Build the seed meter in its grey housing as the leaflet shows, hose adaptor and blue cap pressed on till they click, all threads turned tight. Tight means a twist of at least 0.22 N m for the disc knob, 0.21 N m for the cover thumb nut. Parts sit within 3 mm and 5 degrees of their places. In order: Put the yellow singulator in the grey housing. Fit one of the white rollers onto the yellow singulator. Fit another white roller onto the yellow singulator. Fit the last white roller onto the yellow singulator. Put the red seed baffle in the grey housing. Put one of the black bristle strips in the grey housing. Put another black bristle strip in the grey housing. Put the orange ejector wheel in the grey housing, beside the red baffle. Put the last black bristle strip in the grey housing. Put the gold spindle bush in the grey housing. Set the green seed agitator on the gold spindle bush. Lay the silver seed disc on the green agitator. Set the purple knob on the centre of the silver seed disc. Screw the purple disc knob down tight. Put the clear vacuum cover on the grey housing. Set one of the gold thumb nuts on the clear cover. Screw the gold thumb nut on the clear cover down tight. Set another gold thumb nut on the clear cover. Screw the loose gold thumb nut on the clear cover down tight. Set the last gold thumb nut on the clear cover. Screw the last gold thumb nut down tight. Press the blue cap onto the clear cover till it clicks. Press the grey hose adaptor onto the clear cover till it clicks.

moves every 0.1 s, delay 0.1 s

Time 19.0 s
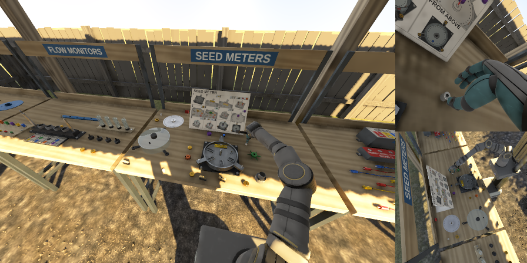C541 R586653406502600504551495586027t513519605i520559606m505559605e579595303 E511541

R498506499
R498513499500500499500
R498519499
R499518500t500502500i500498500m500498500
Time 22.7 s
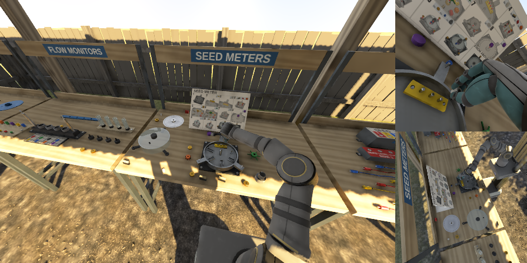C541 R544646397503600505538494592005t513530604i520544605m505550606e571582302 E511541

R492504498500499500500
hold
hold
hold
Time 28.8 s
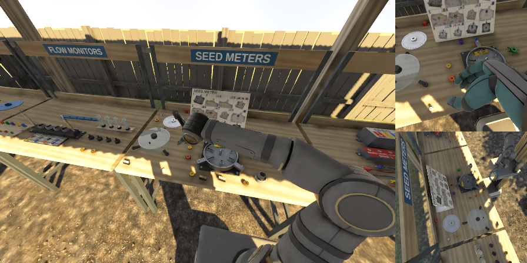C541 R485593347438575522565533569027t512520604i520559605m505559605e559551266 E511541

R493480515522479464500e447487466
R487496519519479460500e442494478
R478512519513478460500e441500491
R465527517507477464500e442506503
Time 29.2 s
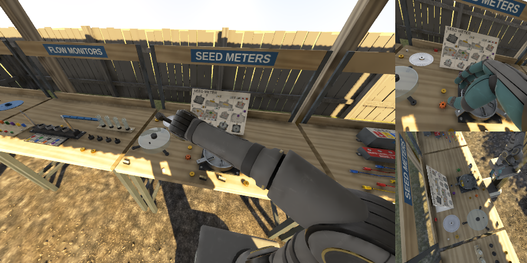C541 R483587352467589531549488586027t512520604i520559605m505559605e540547257 E511541

R454540511501476471500e448511513
R449551506497476478500e455514520
R451557503493478483500e464516525
R458559501491480488500e471516527
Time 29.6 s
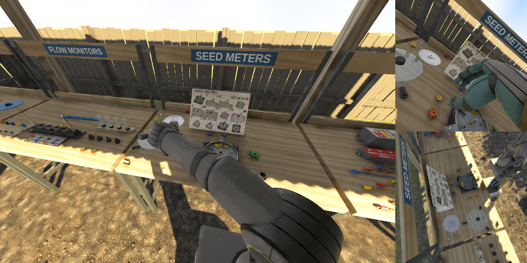C541 R469602355492596526516475596027t512520604i520559605m505559605e523552262 E511541

R465557500490483491500e477517528
R472552499490485494500e484516526
R478545498490487497500e489514524
R484537498491490499500e493512521
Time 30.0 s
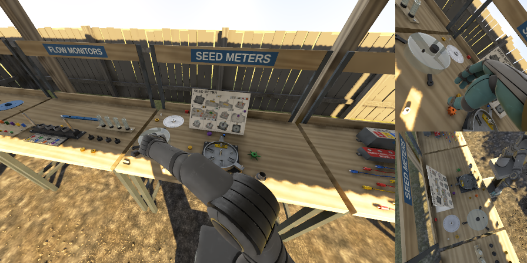C541 R457622355500599514494486599027t512520604i520559605m505559605e516558272 E511541

R489527498493493500500e496509516
R493518499496495500500e497507512
R497510500498497500500
hold
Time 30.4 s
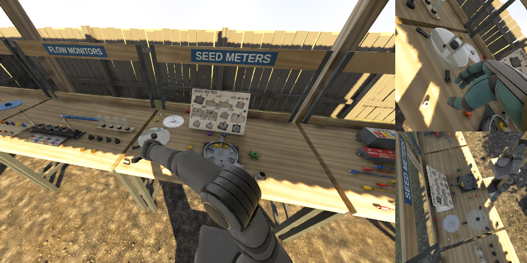C541 R453631354500600506486494599027t512520604i520559605m505559605e515560276 E511541

hold
R501499500
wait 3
R501505500500499500500
R501512500500497500500
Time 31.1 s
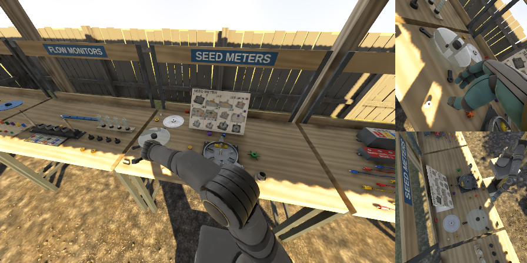C541 R452632354499600505484495599027t512520604i520559605m505559605e515560277 E511541

R501524500500494500500
R501534500499492500500
R501542500499490500500
R501544500500490500500
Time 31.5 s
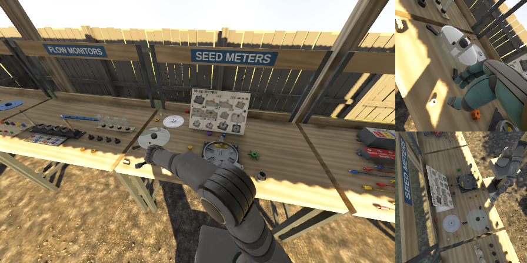C541 R452641354499600505477495597027t512520604i520559605m505559605e514561278 E511541

R501535500500491501500
R501524500500494501500
R501512500
hold
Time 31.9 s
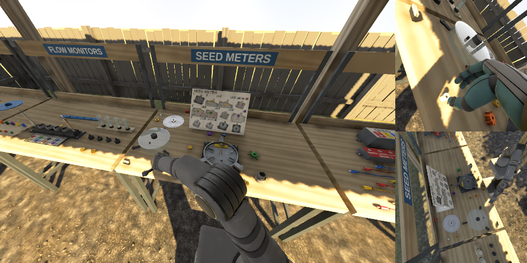C541 R452653354498600505468495595027t512520604i520559605m505559605e511565280 E511541

hold
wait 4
R501498501
hold
hold
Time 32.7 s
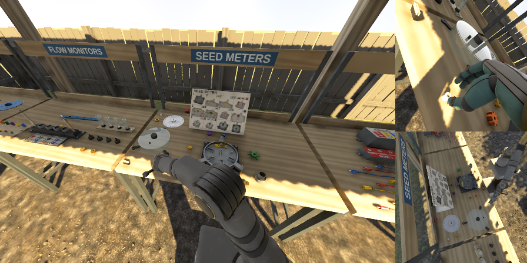C541 R452653354498600505468495595027t512520604i520559605m505559605e511565281 E511541

hold
R502507499
R503514499
R503520499
R502519501t500501500
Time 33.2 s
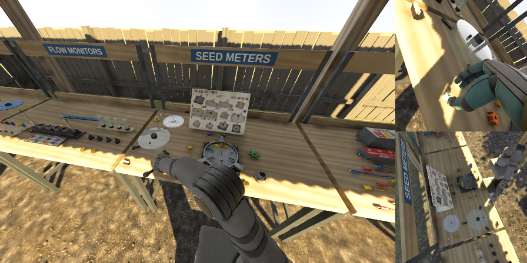C541 R452655354498600505468495595027t512520604i520559605m505559605e510566281 E511541

R501515500t501505499i499497499m500498499
R501510500t500502500i500498500m500498500
Rt500504499m500498499
Rt501508498i500496499m500496499
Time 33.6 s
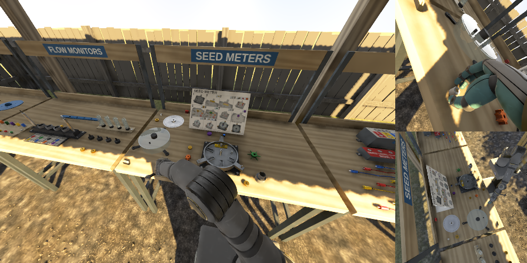C541 R453661354498600505468495595022t513523604i520557605m505558605e507568281 E511541

Rt500499500i500499500m500500501
Rt500499501i500498500m500499501
Rt499499502i500497501m500496501
Rt500502501m500495500
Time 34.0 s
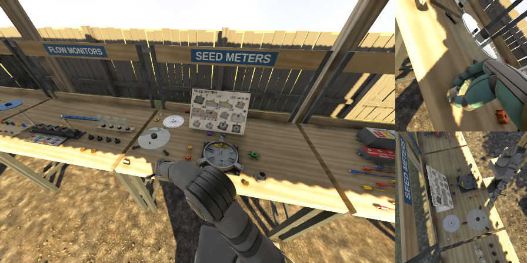C541 R453661354498600505468495595018t513524604i520555605m505555606e507568281 E511541

Rt500504500i500495500m500494500
Rt500506500i500494500m500494500
Ri500494500m500494500
Rt500499500i500494500m500499500
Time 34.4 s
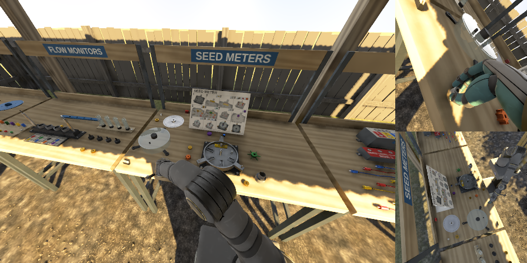C541 R453661354498600505468495595010t513527605i520549606m505550606e507568281 E511541

Rt500504499i499498500m500497499
Rt501510497i499497498m500495497
Rt501515495i499496498m499493497
Rt501512496i499496498m499495497
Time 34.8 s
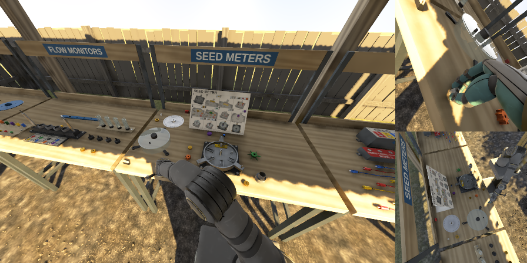C541 R453661354498600505468495595008t513528605i520547606m506549606e507568281 E511541

hold
Rm500494497
Ri499495498
Ri499494498
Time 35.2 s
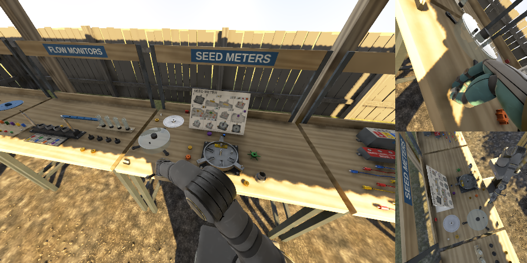C541 R453661354498600505468495595007t513529604i520548605m505549605e507568281 E511541

Rt501511497
R502498501
R509492505500501500500
R519483510500504500500t501512496
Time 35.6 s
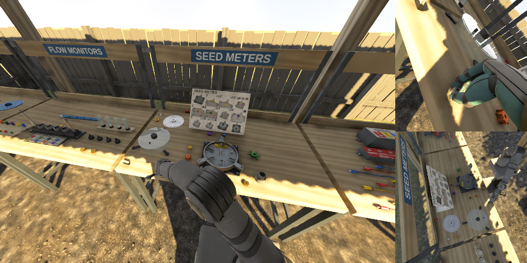C541 R453661354498600505468495595007t513529605i520547605m505549605e507568281 E511541

R536471519500508500500
R552464528500513500500t501513496
R565468535500516500500
R572479538500517500500i498494497m500493497
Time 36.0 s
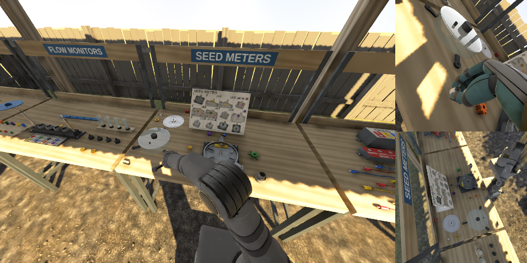C541 R465651361499600505478495597006t513529604i521548605m505549605e514564281 E511541

R574491540500518500500i498493497
R575497540500518500500t502513495
R574499540500518500500t502514495
R575499540500518499500
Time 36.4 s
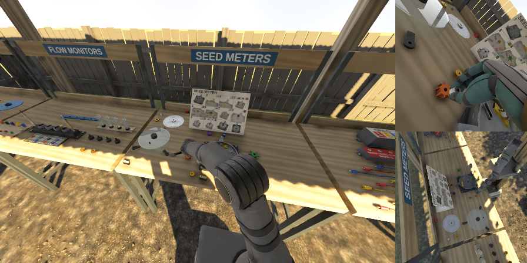C541 R490648374499600505499495600006t513529604i520547605m506549605e522561284 E511541

R574499540500518499500
R574499539500518500500
R572500538500517500500
R567499535501516500500
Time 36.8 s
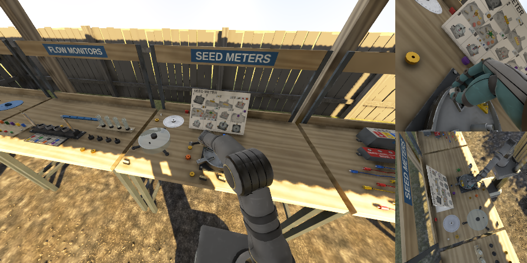C541 R516648387501600505520495598006t513529604i520547605m506549605e528564291 E511541

R553500528501513500500
R537499519501509500500
R519499510500505500500
R508499504
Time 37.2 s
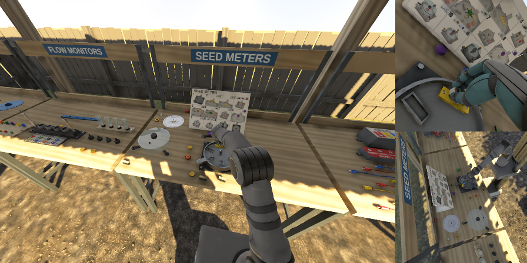C541 R534648397501600505535495594006t513529604i520547605m506549605e534569298 E511541

hold
hold
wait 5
R501503499500500499500
R502506499499500498500
